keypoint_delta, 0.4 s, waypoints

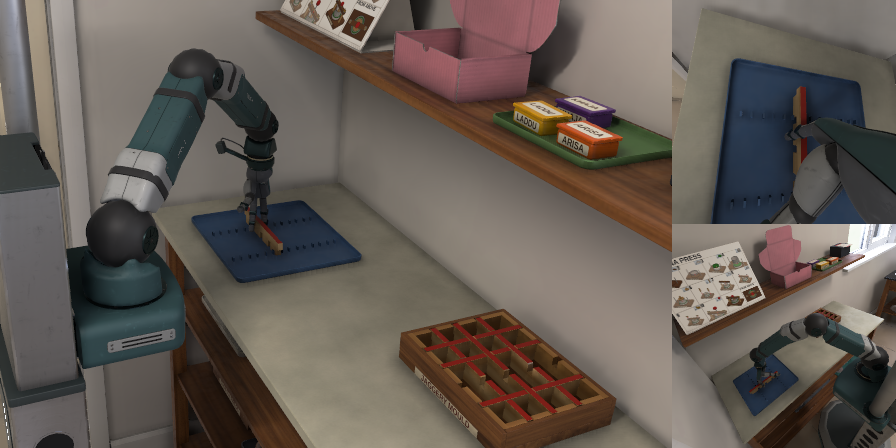R -163 842 1782, -14 80 -58, 19 60 78, 96, tips 15 -36 106, 26 114 121, 5 150 106. Base. Camera 908, 2 42 91, 100 -5 0

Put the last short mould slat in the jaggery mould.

R500500499548500494510500499t501500500i494513487m500483501 B500500500
